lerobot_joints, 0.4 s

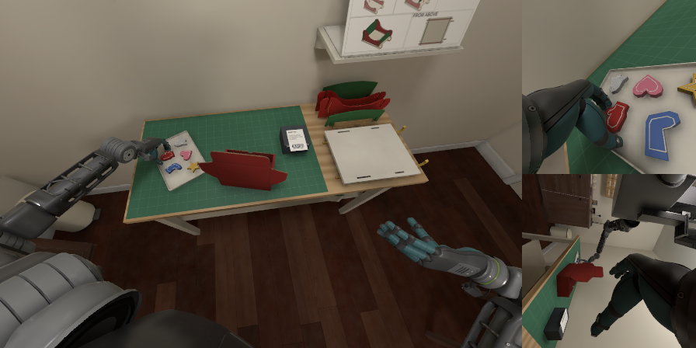R joints 2 34 15 110 119 -90 -125, 442 -245 253, 58 72 -37, -66 69 31, 96, tips 15 -12 123, 21 106 124, 4 106 125, -13 107 122. L joints -43 60 29 98 54 -40 19, 397 630 19, 1 1 -100, -94 -33 -1, 65, tips 15 -7 125, 23 -87 126, 6 -87 125, -10 -40 66. Torso joints 361. Base. Camera 215 29 705, 39 20 -90, 46 -89 0
{"right_j1.pos": 1.9, "right_j2.pos": 34.2, "right_j3.pos": 14.7, "right_j4.pos": 110.2, "right_j5.pos": 119.1, "right_j6.pos": -89.5, "right_j7.pos": -124.9, "right_grip.pos": 100, "right_thumb_x.pos": 15.0, "right_thumb_y.pos": -12.0, "right_thumb_z.pos": 123.1, "right_index_x.pos": 21.1, "right_index_y.pos": 105.7, "right_index_z.pos": 124.2, "right_middle_x.pos": 4.0, "right_middle_y.pos": 106.4, "right_middle_z.pos": 125.3, "right_ring_x.pos": -12.5, "right_ring_y.pos": 106.7, "right_ring_z.pos": 121.6, "left_j1.pos": -42.6, "left_j2.pos": 60.1, "left_j3.pos": 28.9, "left_j4.pos": 97.6, "left_j5.pos": 54.0, "left_j6.pos": -40.2, "left_j7.pos": 18.5, "left_grip.pos": 67, "left_thumb_x.pos": 15.4, "left_thumb_y.pos": -7.0, "left_thumb_z.pos": 124.6, "left_index_x.pos": 23.4, "left_index_y.pos": -86.6, "left_index_z.pos": 125.5, "left_middle_x.pos": 6.4, "left_middle_y.pos": -86.6, "left_middle_z.pos": 125.3, "left_ring_x.pos": -9.7, "left_ring_y.pos": -40.3, "left_ring_z.pos": 66.1, "t1.pos": 361.4, "forward.pos": 0.0, "left.pos": 0.0, "turn_left.pos": 0.0}

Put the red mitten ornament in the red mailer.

{"right_j1.pos": 1.7, "right_j2.pos": 34.2, "right_j3.pos": 14.9, "right_j4.pos": 110.3, "right_j5.pos": 119.2, "right_j6.pos": -89.6, "right_j7.pos": -124.9, "right_grip.pos": 100, "right_thumb_x.pos": 14.9, "right_thumb_y.pos": -12.0, "right_thumb_z.pos": 123.1, "right_index_x.pos": 21.1, "right_index_y.pos": 105.6, "right_index_z.pos": 124.2, "right_middle_x.pos": 3.9, "right_middle_y.pos": 106.3, "right_middle_z.pos": 125.3, "right_ring_x.pos": -12.6, "right_ring_y.pos": 106.7, "right_ring_z.pos": 121.6, "left_j1.pos": -42.6, "left_j2.pos": 60.1, "left_j3.pos": 28.8, "left_j4.pos": 97.6, "left_j5.pos": 53.9, "left_j6.pos": -40.1, "left_j7.pos": 18.5, "left_grip.pos": 59, "left_thumb_x.pos": 15.3, "left_thumb_y.pos": -11.0, "left_thumb_z.pos": 124.6, "left_index_x.pos": 23.4, "left_index_y.pos": -82.6, "left_index_z.pos": 125.5, "left_middle_x.pos": 6.4, "left_middle_y.pos": -81.7, "left_middle_z.pos": 125.3, "left_ring_x.pos": -9.7, "left_ring_y.pos": -40.3, "left_ring_z.pos": 65.7, "t1.pos": 361.4, "forward.pos": 0.0, "left.pos": 0.0, "turn_left.pos": 0.0}
